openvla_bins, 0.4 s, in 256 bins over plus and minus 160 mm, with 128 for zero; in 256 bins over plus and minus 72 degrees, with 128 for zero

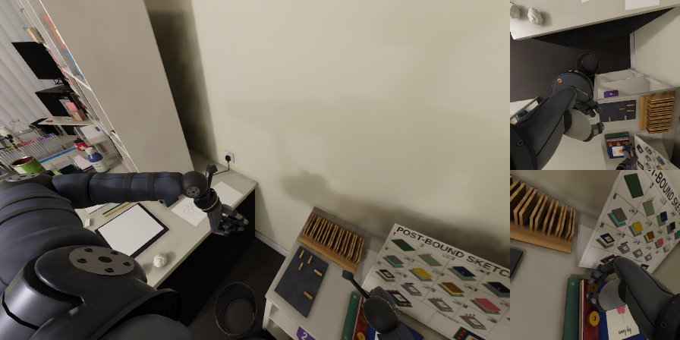R 398 473 602, -1 76 65, 88 -30 37, 13, tips 15 33 124, 24 60 125, 7 62 125, -11 43 56, -22 42 51. L -42 181 572, 87 44 24, 48 -64 -60, 17, tips 15 -31 125, 24 -62 126, 6 -63 125, -10 -40 66, -21 -39 60. Base. Camera 809, 0 -77 -64

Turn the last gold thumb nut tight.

128 128 129 128 183 174 0 128 128 128 128 128 128 128 128 128 128 128 128 128 128 128 128 128 128 128 128 128 44 128 128 128 128 128 128 128 128 128 128 128 128 128 128 128 128 128 128
